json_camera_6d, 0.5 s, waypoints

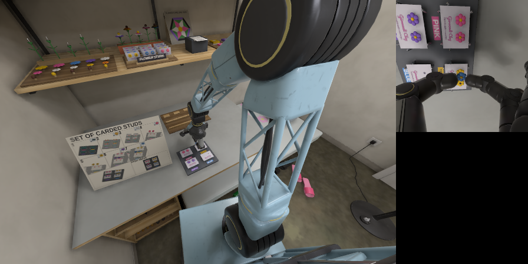R -9 68 830, -3 64 77, -43 -70 57, 12, tips 0 -19 158, 30 113 165, 0 15 160, -30 112 167. Base. Camera 1496, 0 -69 -72
{"arm": {"position": [-0.009, 0.068, 0.830], "rotation": [-0.902, 0.314, -0.297, -0.431, -0.702, 0.567], "gripper": 0.012, "thumb": [0.000, -0.019, 0.158], "index": [0.030, 0.113, 0.165], "middle": [0.000, 0.015, 0.160], "ring": [-0.030, 0.112, 0.167]}, "base": [0.000, 0.000, 0.000]}

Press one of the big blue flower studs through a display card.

{"arm": {"position": [0.036, 0.121, 0.797], "rotation": [-0.906, 0.306, -0.294, -0.423, -0.700, 0.575], "gripper": 0.000, "thumb": [0.000, -0.018, 0.158], "index": [0.030, 0.113, 0.165], "middle": [0.000, 0.014, 0.159], "ring": [-0.030, 0.117, 0.163]}, "base": [0.000, 0.000, -0.001]}
